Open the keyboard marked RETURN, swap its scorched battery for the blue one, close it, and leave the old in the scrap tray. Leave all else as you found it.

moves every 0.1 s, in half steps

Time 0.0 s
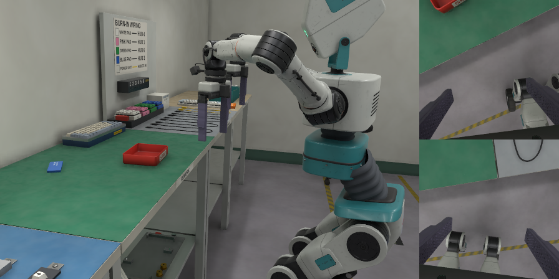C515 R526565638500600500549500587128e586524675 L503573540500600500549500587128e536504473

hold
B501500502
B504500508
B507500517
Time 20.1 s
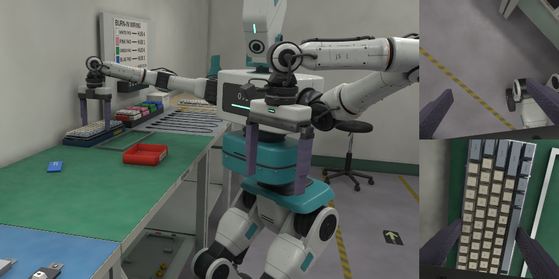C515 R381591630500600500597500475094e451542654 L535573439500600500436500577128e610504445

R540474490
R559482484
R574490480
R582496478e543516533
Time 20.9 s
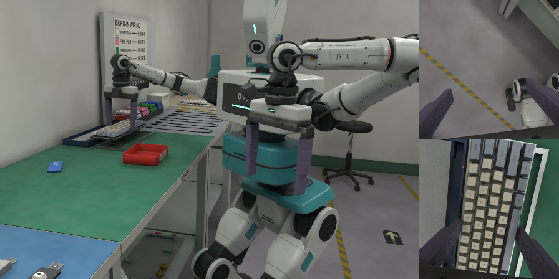C515 R411589623499600500597501475094e467547667 L535573439500600500436500577128e610504445

R537522489
R519522494
R506520499
R500514500
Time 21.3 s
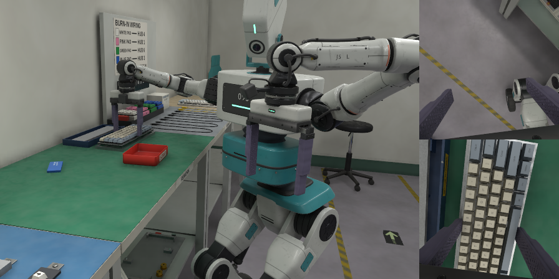C515 R416594621500600500597500475094e471548668 L535573439500600500436500577128e610504445

R500506500
R500500500
R500500500
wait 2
R500502500500500500514
R500502500500500500512
hold
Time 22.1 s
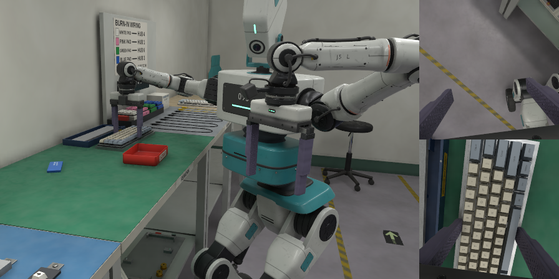C515 R416596621500600500597500475094e471548669 L535573439500600500436500577128e610504445

hold
hold
hold
R500488500
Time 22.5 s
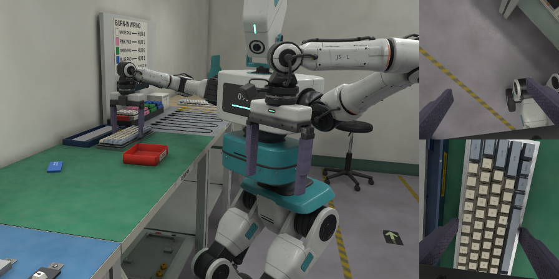C515 R416596621500600500597500475106e471548669 L535573439500600500436500577128e610504445

R500464500
R484456504500500500464
R452466512
R425480518
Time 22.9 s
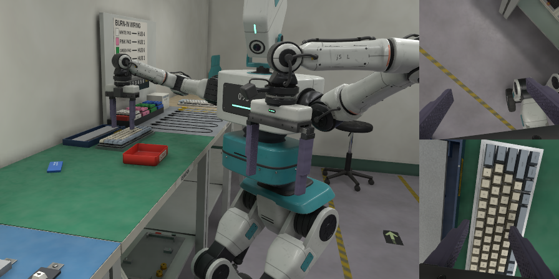C515 R409588623500600499597500475070e467547666 L535573439500600500436500577128e610504445

R414492522
R412498523
R415502524
R426506520
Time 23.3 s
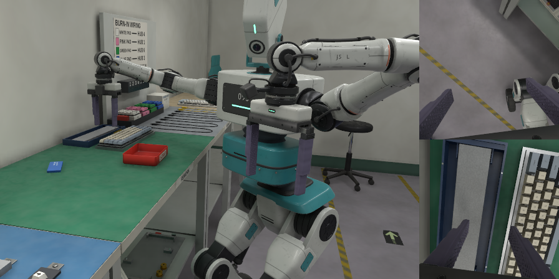C515 R390587628501600499597499475070e456543659 L535573439500600500436500577128e610504445

R440510515
R454512511
R471512509
R484508504
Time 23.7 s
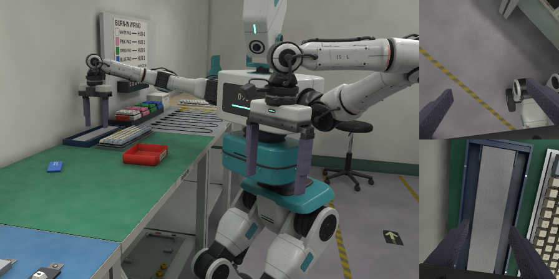C515 R381590630500600499597499475070e450542653 L535573439500600500436500577128e610504445

R495504503
hold
hold
hold
R500506500
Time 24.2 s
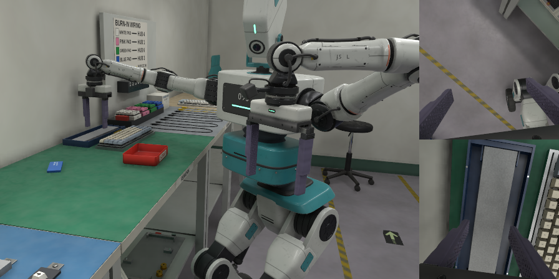C515 R381590630500600500597500475070e450542653 L535573439500600500436500577128e610504445

R500516500
R500526500
R500532500
R500526500
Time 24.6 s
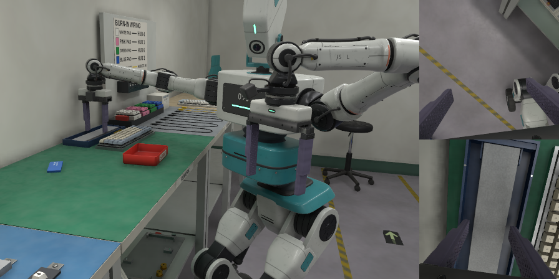C515 R381595630500600500597500475070e451543654 L535573439500600500436500577128e610504445

R500516500
R499508498
hold
R500500500
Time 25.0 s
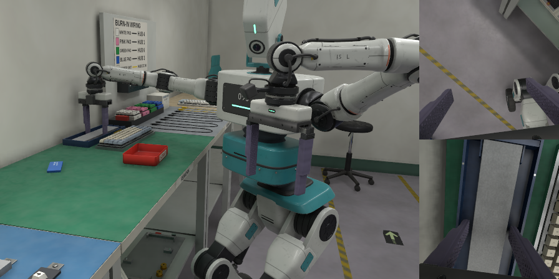C515 R381598630500600500597500475070e451543654 L535573439500600500436500577128e610504445

R500498500500500500477
hold
R500500500
hold
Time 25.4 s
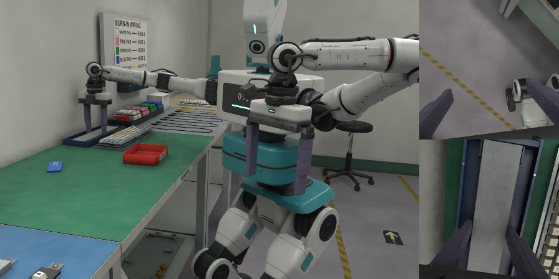C515 R381598630500600500597500475058e451543654 L535573439500600500436500577128e610504445

hold
hold
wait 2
R500482500
R502462499
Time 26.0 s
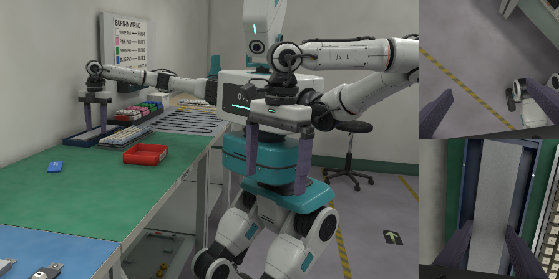C515 R381595630500600500597500475057e451543654 L535573439500600500436500577128e610504445

R519458494
R540464490
R560472485
R575482482
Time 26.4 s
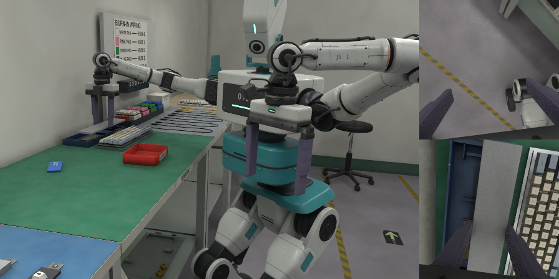C515 R391587628499600500597501475057e455543658 L535573439500600500436500577128e610504445

R581490481
R582496478e540512528
R577502478e536516524 Le499504498
R568506483
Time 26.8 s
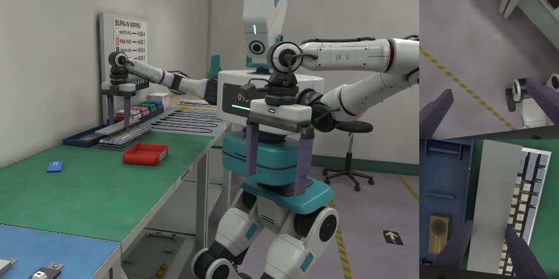C515 R407587624499600500597501475057e464546665 L535573439500600500436500577128e610505445

R554510486
R540516490
R521520493
R508520498
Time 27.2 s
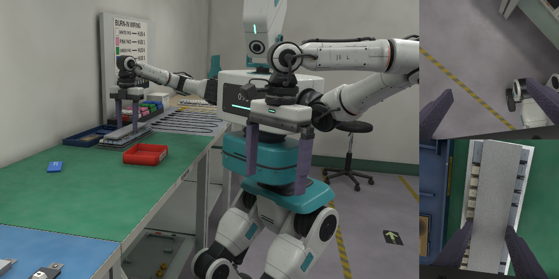C515 R416590621500600500597500475057e470547668 L535573439500600500436500577128e610505445

R500516500e507492505
R500510500
R500504500
hold
hold
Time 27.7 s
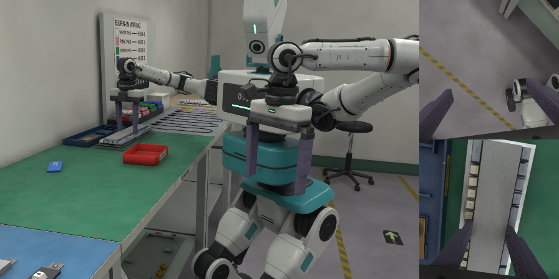C515 R416592621500600500597500475057e471546668 L535573439500600500436500577128e610505445

R500502500500500500514
R500502500500500500513
hold
hold
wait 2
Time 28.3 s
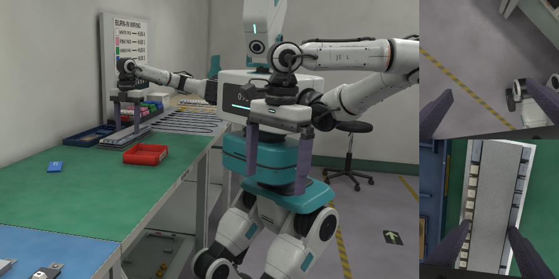C515 R416592621500600500597500475070e471546669 L535573439500600500436500577128e610505445

R500488500
R500468500
R486462499500500500475
R461472496
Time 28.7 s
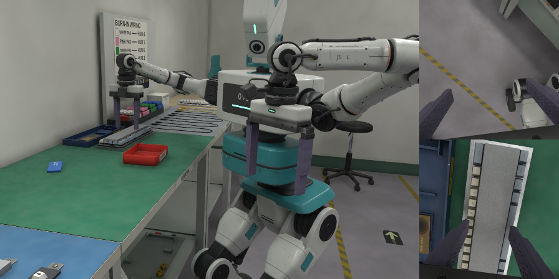C515 R415587621500600499597500475070e469545667 L535573439500600500436500577128e610505445

R438486495
R424494494
R417500493
R415506494
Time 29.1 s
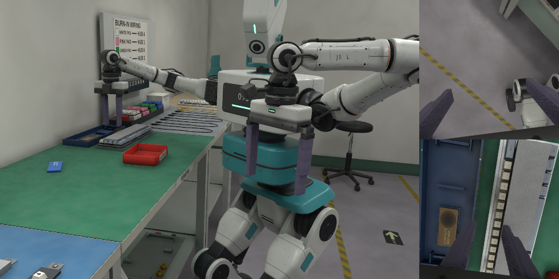C515 R399585620501600499597499475045e457543660 L535573439500600500436500577128e610505445

R419512494
R425516493
R435520494
R451524497
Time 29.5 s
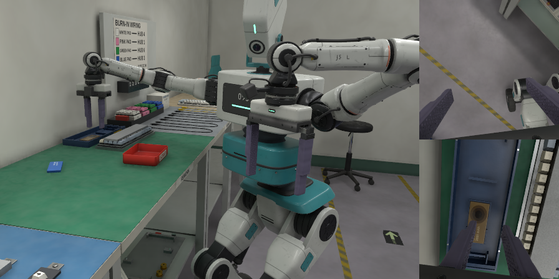C515 R383588618501600499597499475045e447542650 L535573439500600500436500577128e610505445

R468524499
R484522500
R493516499
hold
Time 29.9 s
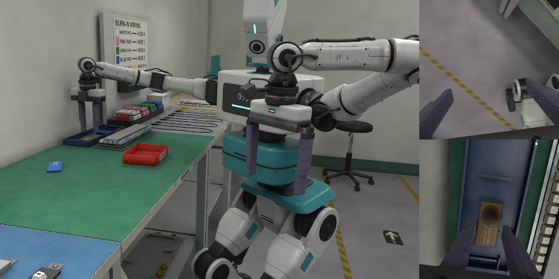C515 R378593618500600500597500475045e445542647 L535573439500600500436500577128e610505445

R498500501
hold
hold
R500518500
R500532500
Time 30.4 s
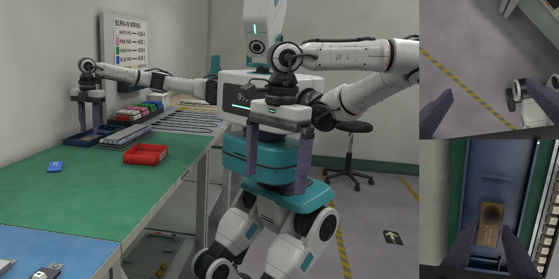C515 R378594618500600500597500475045e445542648 L535573439500600500436500577128e610505445

R501530502
R500518500
hold
hold
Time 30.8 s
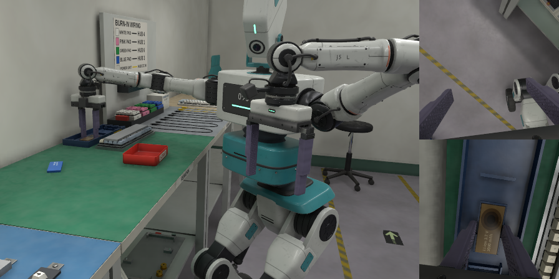C515 R378599618500600500597500475045e446543648 L535573439500600500436500577128e610505445

R500500500500500500484
hold
hold
hold
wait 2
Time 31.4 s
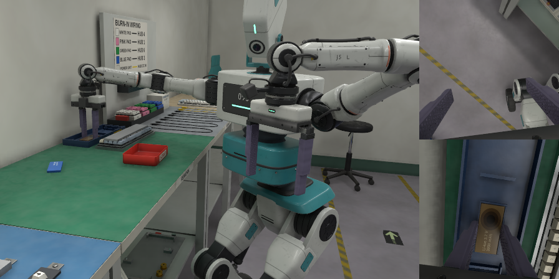C515 R378599618500600500597500475039e446543648 L535573439500600500436500577128e610505445

R500490500500500500490
R500480500
R500466500
R504456495
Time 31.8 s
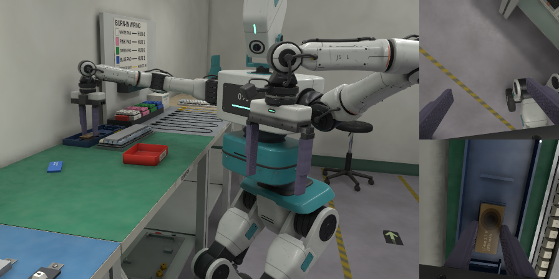C515 R378596618500600500597500475039e445543648 L535573439500600500436500577128e610505445

R524456478500504500500
R549466460502508499500
R568476445502512499500
R580484434499514498500
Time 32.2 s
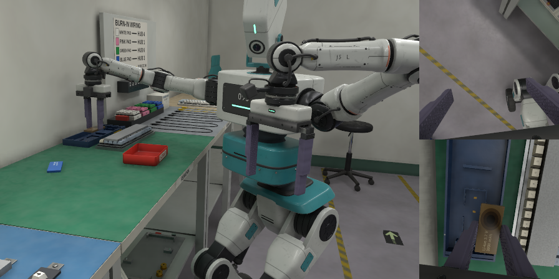C515 R387587610499600501595501470039e447542650 L535573439500600500436500577128e610505445

R585490431499518498500
R584492429499520498500
R584496429498520496500
R586498428498520496500
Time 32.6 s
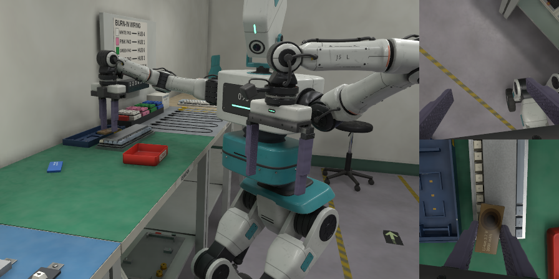C515 R406585595499600501590501456039e449542652 L535573439500600500436500577128e610505445

R586500428499520498500e491492487
R586502428499520498500e485490481
R584502429498520496500e481492474
R583504430498520496500e476490468
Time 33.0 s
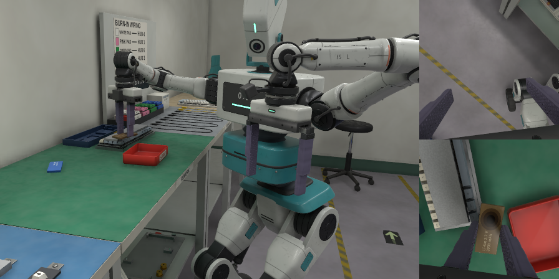C515 R425585579499600501582501443039e445540648 L535574439500600500436500577128e610505445

R579506432499520498500e471488459
R573508437499518498500e471492459
R561510449499516498500
R547510461499516498500
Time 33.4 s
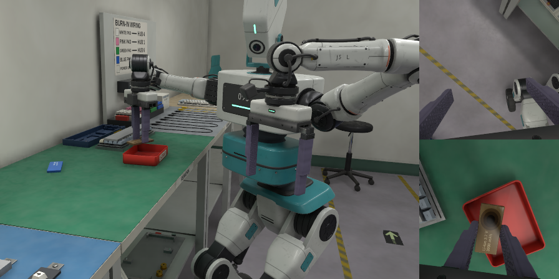C515 R441587566499600501573501432039e439538638 L535574439500600500436500577128e610505445

R533512473499512498500
R521512484499508498500
R510506493
R501502497
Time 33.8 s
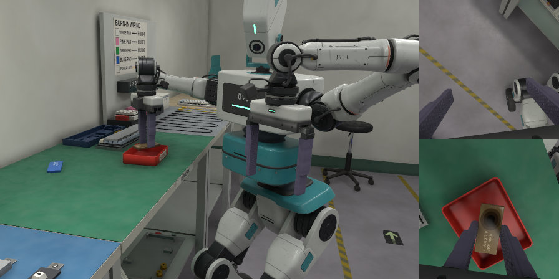C515 R446589562500600500569500427039e437538634 L535573439500600500436500577128e610505445

hold
hold
R500520500
R500540500
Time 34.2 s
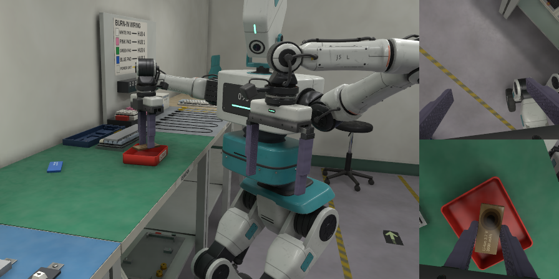C515 R446591562500600500569500427039e437539635 L535573439500600500436500577128e610505445

R500540500
R500532500
R500522500
R500512500
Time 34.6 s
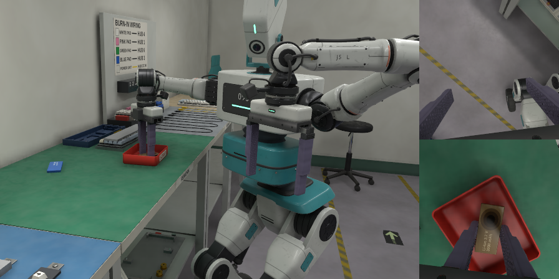C515 R446598562500600500569500427039e437541635 L535573439500600500436500577128e610505445

R500506500
hold
hold
R500500500500500500515
hold
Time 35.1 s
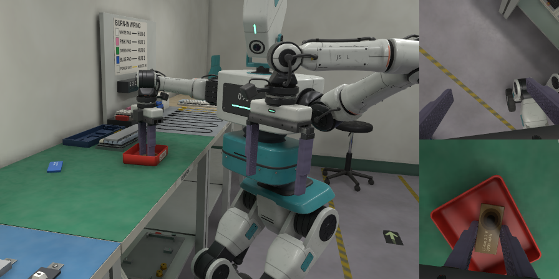C515 R446599562500600500569500427039e437541636 L535573439500600500436500577128e610505445

hold
hold
hold
hold
R500486500
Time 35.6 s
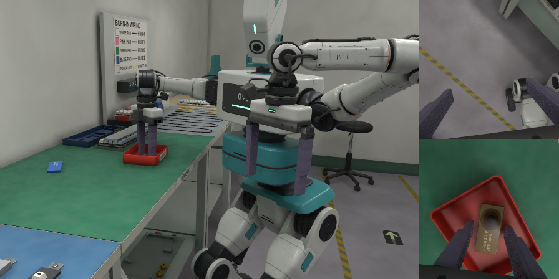C515 R446599562500600500569500427054e437541636 L535573439500600500436500577128e610505445

R500462500
R488450495500506500503
R467454486500516500500
R448464476500528500500
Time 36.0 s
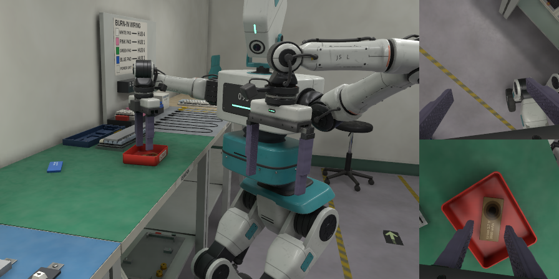C515 R442590560500600500564500423054e436539633 L535573439500600500436500577128e610505445

R435474469500542500500
R429484466500552500496e486484462
R425490466501558502500
R424492464501560502500
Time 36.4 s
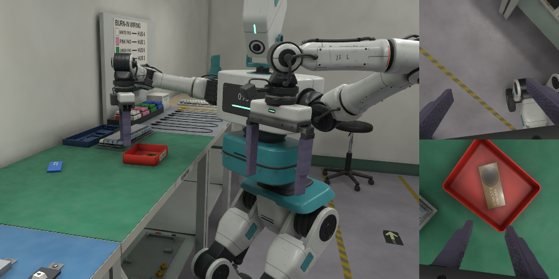C515 R427585553500600500531500405057e433536625 L535573439500600500436500577128e610505445

R424496464500562500506
R424500464499562503500
R424502464499562503500
R424504464499562503500
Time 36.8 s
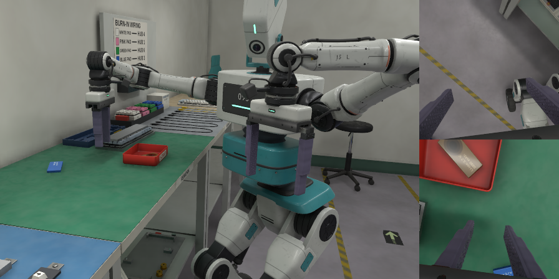C515 R410585545501600500483500401053e430535615 L535573439500600500436500577128e610505445

R424508464499562503500
R424510464499562503500
R424514464501562502500
R427518467501564502500
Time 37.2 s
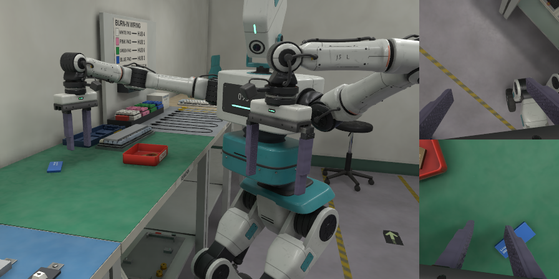C515 R393586537502600500439501420053e429535601 L535573439500600500436500577128e610505445

R434522470500564504500
R444524476500558504500
R457526480499550503500
R472526486499542503500
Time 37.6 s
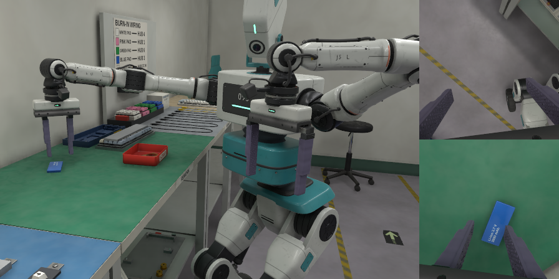C515 R381591531501600500411501455053e430536587 L535573439500600500436500577128e610505445

R485524492501532502500
R492516498501520502500
hold
hold
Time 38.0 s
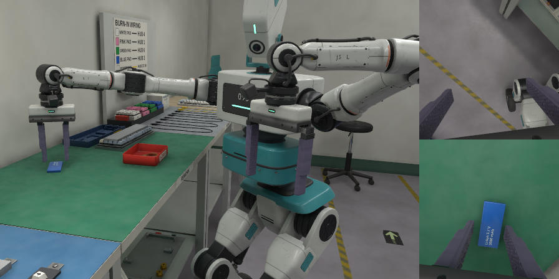C515 R379595530500600500405500470053e430537584 L535573439500600500436500577128e610505445

hold
R496514497500502500500
R494526497
R495524498500502500500
